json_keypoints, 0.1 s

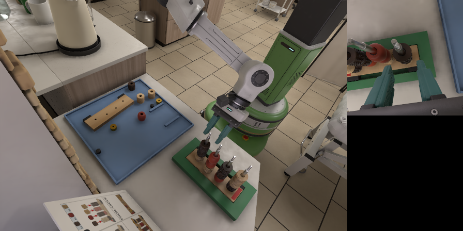R 675 279 859, 48 14 -87, 29 -96 0, 38. Base. Camera 1004 497 1366, -38 -52 -77, -88 47 11
{"arm": {"points": [617.5, 261.7, 962.9, 666.9, 307.0, 859.1, 683.6, 251.0, 859.1]}, "base": [0.0, 0.0, 0.000]}

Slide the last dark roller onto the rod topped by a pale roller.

{"arm": {"points": [592.1, 238.5, 975.7, 641.4, 283.5, 871.8, 658.0, 227.5, 871.8]}, "base": [0.2, 0.1, 0.000]}
